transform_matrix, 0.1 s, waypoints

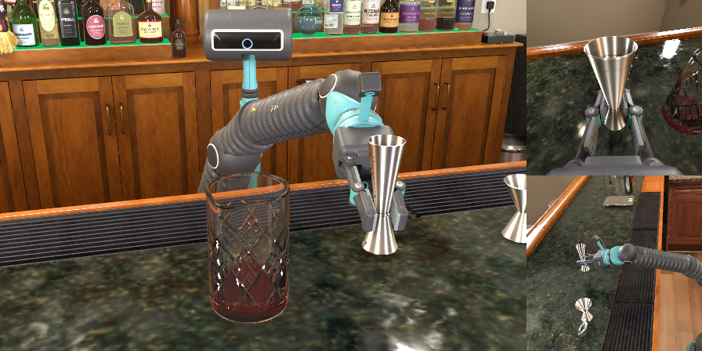R 792 108 1073, 93 -18 -32, -19 -98 -1, 20. Camera 1329 -164 1347, -90 23 -36, 25 97 0
matrix: 0.309 -0.194 0.931 0.792 -0.068 -0.981 -0.182 0.108 0.949 -0.007 -0.317 1.073; gripper: 0.020

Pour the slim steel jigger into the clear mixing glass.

matrix: 0.309 -0.197 0.930 0.795 -0.085 -0.980 -0.179 0.119 0.947 -0.024 -0.320 1.031; gripper: 0.000
